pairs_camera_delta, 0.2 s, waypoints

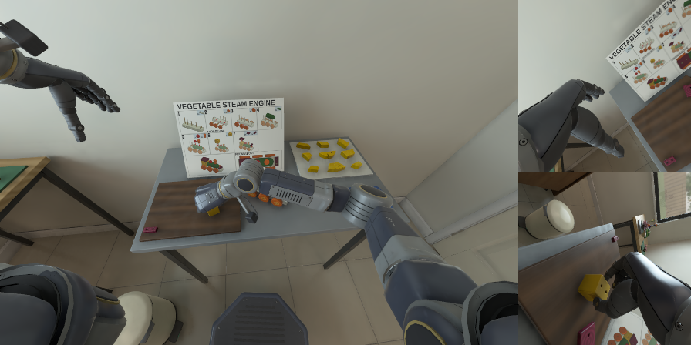R -168 112 599, -23 24 94, -89 35 -30, 20, tips 15 22 124, 15 70 125, 6 44 72, -10 40 63, -21 39 57. L -371 -120 397, 0 66 75, -3 75 -66, 96, tips 15 12 123, 21 -106 124, 4 -106 125, -13 -107 122, -28 -104 102. Base. Camera 578, 0 -66 -75

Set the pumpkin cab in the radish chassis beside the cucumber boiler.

R: position x=+6 y=-16 z=-12 rotation rx=+0.2 ry=+0.4 rz=-0.1 grip=-14 thumb thumb_x=+1 thumb_y=+20 thumb_z=-4 index index_x=+3 index_y=-19 index_z=-6 middle middle_x=+0 middle_y=+0 middle_z=-3 ring ring_x=+0 ring_y=+0 ring_z=-3 little little_x=+1 little_y=+1 little_z=-2 | L: position x=+0 y=+0 z=+0 rotation rx=+0.1 ry=+0.0 rz=+0.1 | base forward=+0 left=+0 turn_left=+0.0
